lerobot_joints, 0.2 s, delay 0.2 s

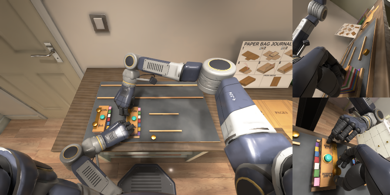R joints -2 83 -95 58 124 -85 -98, 401 86 965, 0 0 -100, -90 44 0, 25, tips 15 27 124, 24 67 125, 6 67 125, -10 40 66, -22 39 59. L joints 72 -45 -22 127 58 -106 -119, 302 68 946, 53 -40 -74, -25 77 -59, 0, tips 21 -44 81, 17 -51 125, 6 -44 74, -10 -40 66, -22 -39 59. Torso joints 628. Base. Head 0 54. Camera 106 0 1479, 59 0 -81, 0 -100 0
{"right_j1.pos": -2.0, "right_j2.pos": 83.1, "right_j3.pos": -95.3, "right_j4.pos": 58.0, "right_j5.pos": 124.1, "right_j6.pos": -85.3, "right_j7.pos": -97.5, "right_grip.pos": 26, "right_thumb_x.pos": 14.8, "right_thumb_y.pos": 26.7, "right_thumb_z.pos": 124.2, "right_index_x.pos": 24.3, "right_index_y.pos": 67.1, "right_index_z.pos": 124.8, "right_middle_x.pos": 6.4, "right_middle_y.pos": 67.0, "right_middle_z.pos": 124.8, "right_ring_x.pos": -9.8, "right_ring_y.pos": 40.1, "right_ring_z.pos": 66.0, "right_little_x.pos": -21.8, "right_little_y.pos": 39.5, "right_little_z.pos": 59.0, "left_j1.pos": 72.0, "left_j2.pos": -44.9, "left_j3.pos": -22.1, "left_j4.pos": 126.7, "left_j5.pos": 58.5, "left_j6.pos": -106.0, "left_j7.pos": -118.8, "left_grip.pos": 0, "left_thumb_x.pos": 21.2, "left_thumb_y.pos": -44.3, "left_thumb_z.pos": 80.5, "left_index_x.pos": 16.7, "left_index_y.pos": -50.5, "left_index_z.pos": 125.2, "left_middle_x.pos": 6.0, "left_middle_y.pos": -43.6, "left_middle_z.pos": 74.4, "left_ring_x.pos": -10.1, "left_ring_y.pos": -40.4, "left_ring_z.pos": 66.2, "left_little_x.pos": -22.5, "left_little_y.pos": -39.0, "left_little_z.pos": 59.3, "t1.pos": 627.8, "forward.pos": 0.0, "left.pos": 0.0, "turn_left.pos": 0.0, "pan.pos": 0.0, "tilt.pos": 54.1}

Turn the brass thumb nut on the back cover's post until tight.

{"right_j1.pos": -20.8, "right_j2.pos": 84.8, "right_j3.pos": -100.3, "right_j4.pos": 38.8, "right_j5.pos": 117.1, "right_j6.pos": -108.7, "right_j7.pos": -140.4, "right_grip.pos": 26, "right_thumb_x.pos": 14.9, "right_thumb_y.pos": 26.8, "right_thumb_z.pos": 124.3, "right_index_x.pos": 24.2, "right_index_y.pos": 67.1, "right_index_z.pos": 124.8, "right_middle_x.pos": 6.4, "right_middle_y.pos": 66.3, "right_middle_z.pos": 124.8, "right_ring_x.pos": -9.8, "right_ring_y.pos": 40.0, "right_ring_z.pos": 65.5, "right_little_x.pos": -21.4, "right_little_y.pos": 39.6, "right_little_z.pos": 58.5, "left_j1.pos": 72.0, "left_j2.pos": -44.9, "left_j3.pos": -22.3, "left_j4.pos": 126.6, "left_j5.pos": 58.0, "left_j6.pos": -105.8, "left_j7.pos": -118.6, "left_grip.pos": 0, "left_thumb_x.pos": 22.0, "left_thumb_y.pos": -44.2, "left_thumb_z.pos": 81.2, "left_index_x.pos": 16.7, "left_index_y.pos": -50.8, "left_index_z.pos": 124.3, "left_middle_x.pos": 5.8, "left_middle_y.pos": -43.5, "left_middle_z.pos": 74.2, "left_ring_x.pos": -10.0, "left_ring_y.pos": -40.2, "left_ring_z.pos": 66.5, "left_little_x.pos": -22.2, "left_little_y.pos": -38.3, "left_little_z.pos": 59.9, "t1.pos": 625.8, "forward.pos": 0.1, "left.pos": 0.1, "turn_left.pos": 0.0, "pan.pos": 0.0, "tilt.pos": 54.1}
